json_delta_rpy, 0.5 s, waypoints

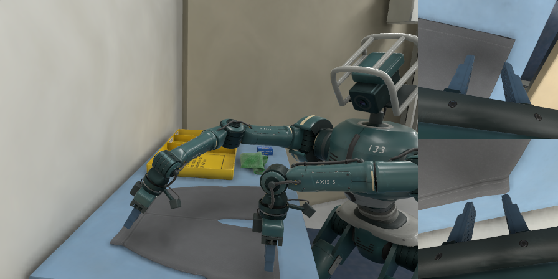R 707 -327 67, 36 -35 -86, 71 70 1, 40. L 510 34 64, 1 1 -100, 72 70 1, 41. Base. Camera 1057 510 555, -58 -77 -26, -80 59 2

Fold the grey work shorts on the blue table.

{"right": {"position": {"x": 6.3, "y": 7.8, "z": -45.3}, "rotation": {"roll": -0.1, "pitch": -0.4, "yaw": -0.4}}, "left": {"position": {"x": 0.5, "y": 13.7, "z": -46.1}}}
